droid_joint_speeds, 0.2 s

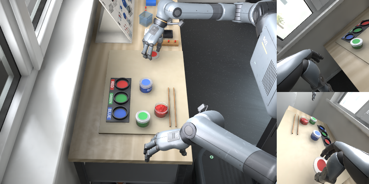R joints -6 56 6 116 79 -71 -31, 485 -354 828, 1 2 -100, 68 74 2, 52, tips 16 9 123, 26 77 124, 6 78 124, -13 41 58. L joints 54 98 -57 129 -114 53 -127, 470 218 912, 1 0 -100, -100 9 -1, 96, tips 17 13 122, 29 -106 123, 6 -107 125, -18 -107 121. Torso joints 590. Camera 566 736 1818, -1 -65 -76, -100 1 0

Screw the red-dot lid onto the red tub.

[0.46, 0.02, -0.43, 0.15, 0.35, -0.33, -0.47, 0.61, 0.000, 0.000, 0.000, 0.000, 0.000, 0.000, 0.000, -0.005, -0.002, 0.000, 0.000, 0.000, 0.00, 0.01, 0.00, 0.01, 0.00, 0.00, 0.01, 0.00, 0.000, 0.000, 0.000, 0.000, 0.000, 0.000, 0.000, 0.000, 0.000, 0.000, 0.000, 0.000, 0.000]
